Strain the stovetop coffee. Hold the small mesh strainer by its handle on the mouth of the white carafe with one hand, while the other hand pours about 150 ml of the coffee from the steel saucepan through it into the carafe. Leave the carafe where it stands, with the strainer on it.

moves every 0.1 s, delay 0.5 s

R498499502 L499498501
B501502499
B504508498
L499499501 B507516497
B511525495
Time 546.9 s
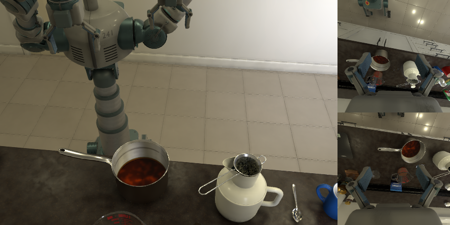C545 R443612417501600500600499505096e395597469 L504625469500600499600500506096e542596535

B515533493
B518539491
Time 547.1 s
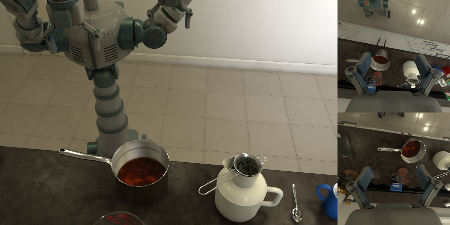C545 R443612418500600500600500505096e395597469 L504625469500600499600500506096e542596535

B520545489
B523550488
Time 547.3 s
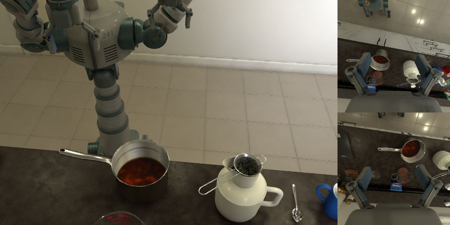C545 R444612416501600499600499504096e398597468 L505625467500600499600500505096e545597533

B525554488
B527557487
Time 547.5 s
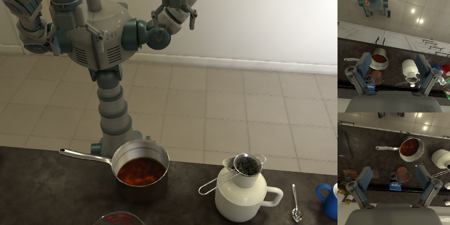C545 R447612414501600500600499503096e401597467 L509625464501600499600499504096e548597531

B528559486
B529561486
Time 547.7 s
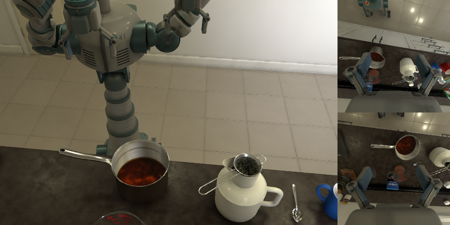C545 R459612409501600500600499502096e415598462 L522625458500600499600500502096e563597523

B529562486
B528561486
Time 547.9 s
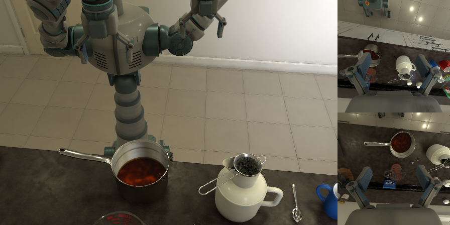C545 R470612404500600500600500500096e426597457 L534625452500600499600500501096e575597516

B528560486
B527557487
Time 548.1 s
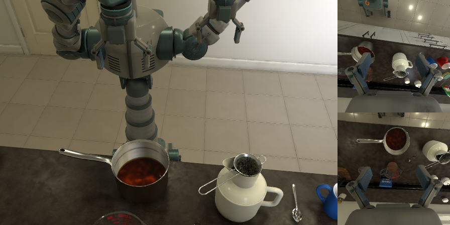C545 R478612399501600499600499498096e431597455 L542625446500600499600500499096e582597511

B524553488
B522549489
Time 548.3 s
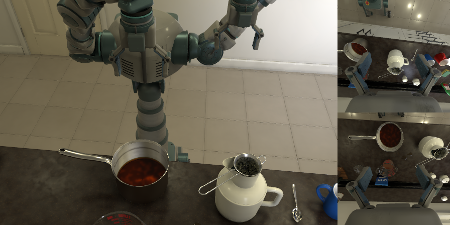C545 R489612392501600500600499496096e443597449 L554625438500600499600500497096e595597502

B520543490
B517536492
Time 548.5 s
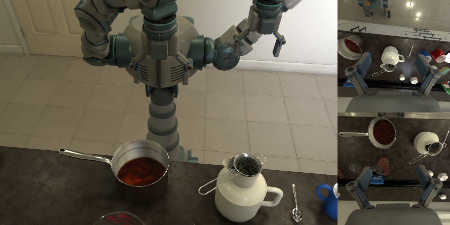C545 R503612384500600500600500493096e461597440 L570625427500600499600500494096e615597489

B514529493
B510522495
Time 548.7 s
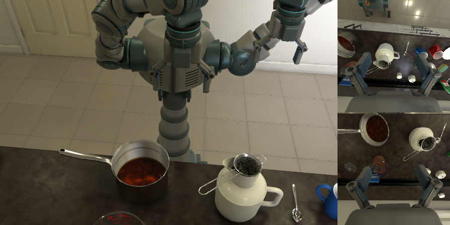C545 R511612379500600500600500492096e466597437 L578626421499600499600501493096e620596484

B506514497
B503507499
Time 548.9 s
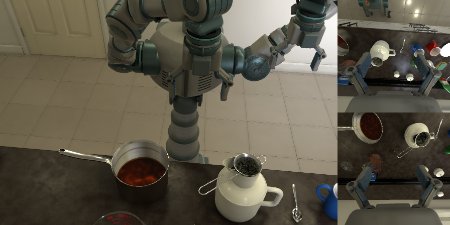C545 R521612372500600500599500490096e479597430 L589626413499600499600501490096e635596473

hold
hold
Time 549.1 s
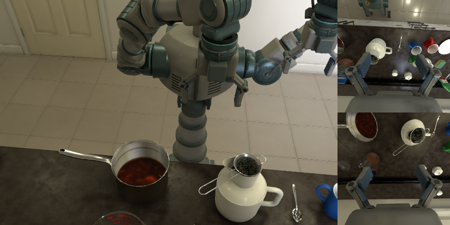C545 R525612369500600500599500489096e482596429 L593626410499600499599501490096e638596470

hold
hold
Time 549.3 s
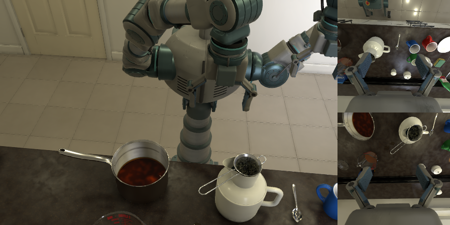C545 R528612366500600500599500488096e486596426 L597626407499600500599500489096e642595467

hold
hold
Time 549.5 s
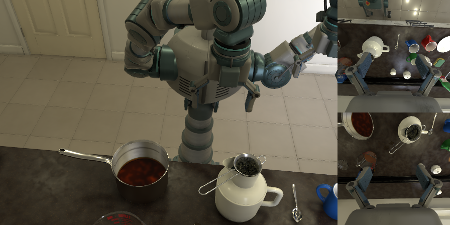C545 R529612366500600500599500488096e487596425 L597625406500600499599500489096e644595465

hold
hold
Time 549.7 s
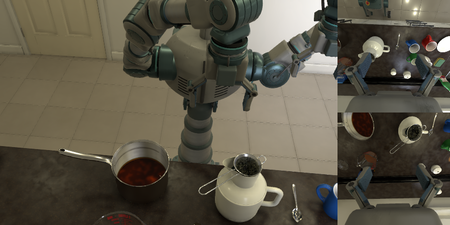C545 R527612366501600499599499488096e488596425 L596625407500600499599500489096e644596465

hold
R496500502500501500460 L498499502500499500460
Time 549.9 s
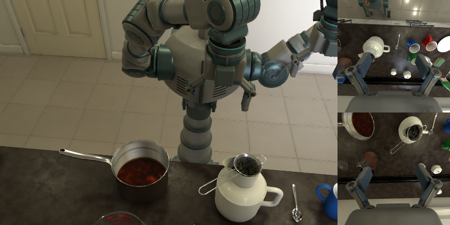C545 R527612366501600500599499488096e488597425 L596625407500600499599500489096e644596465

R493502503501502499460 L498501502500497501460
R486506505504505498460 L499505503502492504460
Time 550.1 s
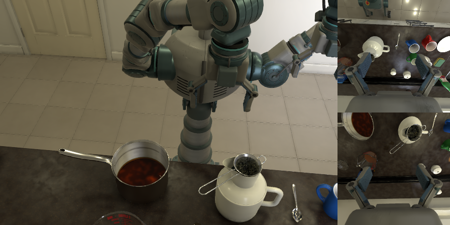C545 R528612366500600500599500488096e489597425 L597625406500600499599500489096e645596465

R479510506506508497470 L499508504503488506460
R475512507507511496500 L499509504503486507469
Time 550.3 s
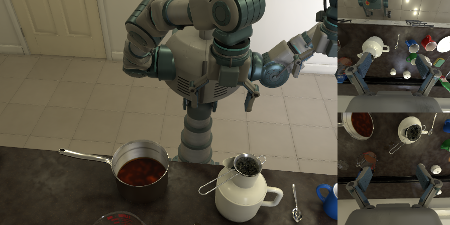C545 R529612366500600500599500488096e489597425 L597625406500600499599500489096e645596465

R472513508507512496500 L499510505504484508500
R471514508508511496500 L499510505504484508500
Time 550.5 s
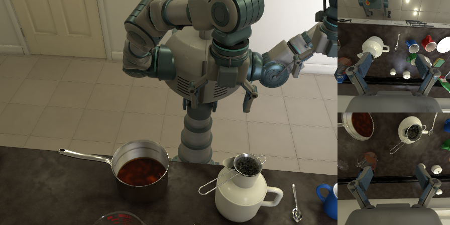C545 R528613366500600500599500487088e489597425 L597626406499600499600501490090e645596465

R471514508508511496500e471501501 L500510505505484509500
R472513507508512496500e472501503 L500510505506485509500
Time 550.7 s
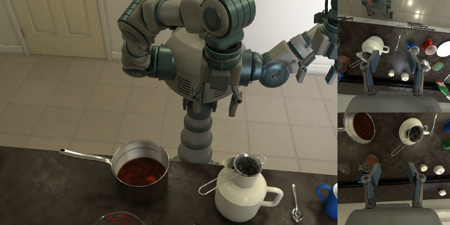C545 R523615367503600505598498481050e481595425 L597628407494600501600506500044e647598466

R472513507508512496500e471503502 L500510505506486509500
R471514507508511496500e471505502 L499510504506486510500
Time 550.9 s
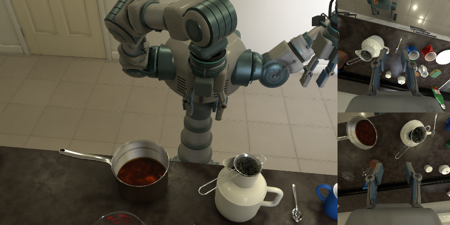C545 R517619369507599510596496472050e473595426 L597631408488599503599512513034e649600467

R470514507508511497500 L498509504506486511500
R470513508508512497500 L499509504507487511500e512517505
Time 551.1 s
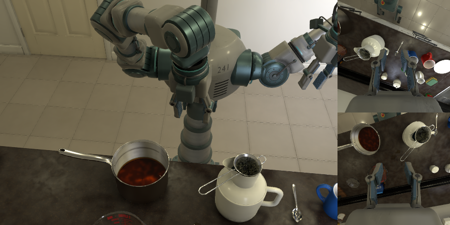C545 R513621370510598514594495465050e469595426 L597633408482598505596516522034e651601468

R470513508508512496500e466514500 L499508503507488512500e513518504
R469513507507511496500e466516500 L498508502507490513500e515522502
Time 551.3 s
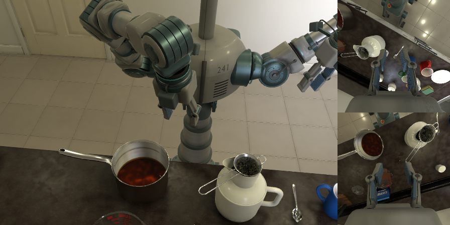C545 R505625372516597520589495454050e458595428 L598636409473596507590523536034e655606470

R469514506507511497500 L498508502507491514500e515524501
R470514507508512497500 L499508501507492514500
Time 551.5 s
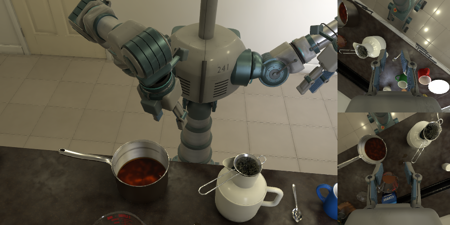C545 R500628373519595523586495449050e455595428 L597638410466594508585527544034e656607470

R470513508508512496500e469519503 L499506501507493515500
R470513508508511496500e469521503 L498506500507494516500
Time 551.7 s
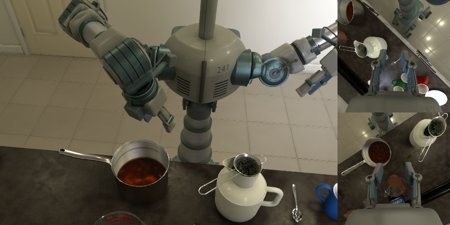C545 R494632374524593527580496440050e448597430 L597640410457590510578532554034e659611472

R469513507508511497500e475517506 L496506498506495516500
R469513507508512497500e476517507 L497506497506496516500
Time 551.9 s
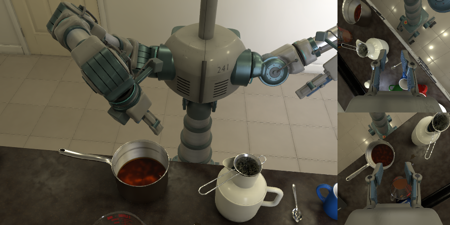C545 R487635375530591530575497434050e440600430 L597643410447584511570536562034e662616472

R470513507508512497500e475522506 L497505497506496517500
R470513507508511497500 L496505495506497517500
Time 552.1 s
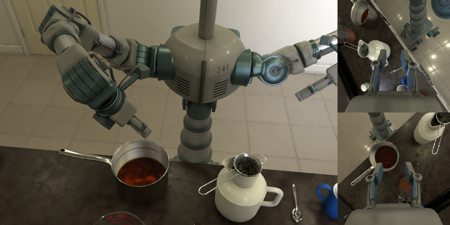C545 R479639377537587533566500425050e430606433 L597645410434574512559541569034e668626473

R471514507508511497500 L495505493506498517500
R471513507508512497500e479521509 L495505492506499517500
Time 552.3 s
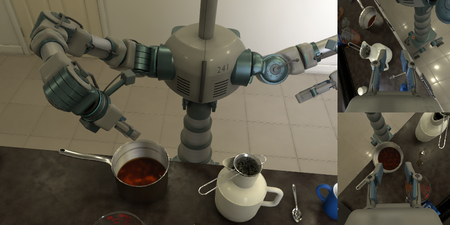C545 R475641378541585534562502421050e426608433 L597646410427567513553544573034e669629473

R472513507508512497500e479523509 L495506491506499517500
R472513507507511497500 L493506488507500517500
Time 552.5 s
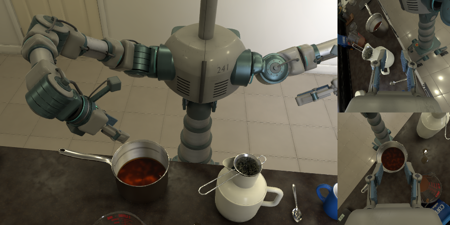C545 R468645380546581535554506416050e421611436 L596648409418556513545547576034e671634473

R472513507508511498500 L491506486508501517500
R473513507508511498500e486519509 L489507481509502515500
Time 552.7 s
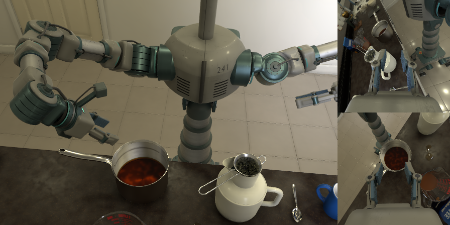C545 R461648381551578536547510412050e415616437 L595649407412544514537548579034e672637474

R475512507508511497500e486521510 L488507477511504513500
R475512507508512497500 L485506472513506510500
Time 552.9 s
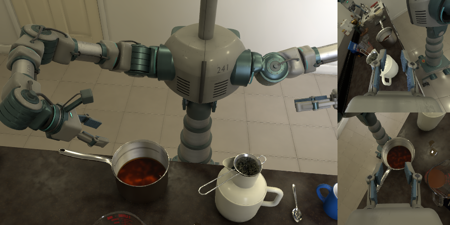C545 R455651382557574536538515409050e410621440 L594651405406531515530549582034e673640472

R476512507509512498500 L482505468514507506500
R477512507509511498500 L482502466515508501500
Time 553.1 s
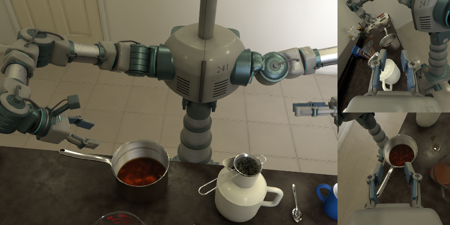C545 R449654384562571535531519407050e406625443 L593653402403518517524547585034e674644469

R477512507509511498500e491518508 L482500466515508497500
R478511507509511498500 L482498467516507494500
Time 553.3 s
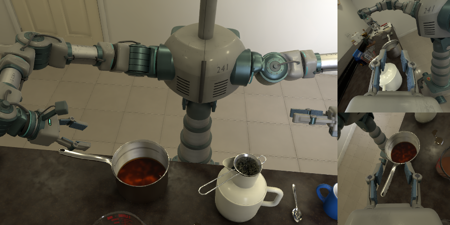C545 R442658386567566533521526406050e401632447 L589655396402503522521541589034e675653458

R479511508509510498500 L483497470516506493500
R481511508509510498500 L485496473516504492500
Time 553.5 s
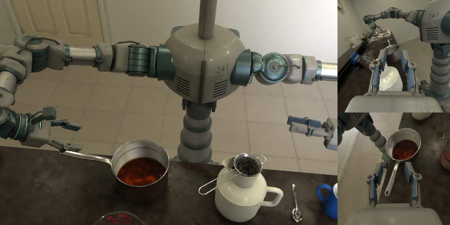C545 R437661387572563531513532406050e398635450 L585657389404495527524533591034e674665446

R482511507509511498500 L486496475516503491500
R484510507509511498500 L487497477516503491500
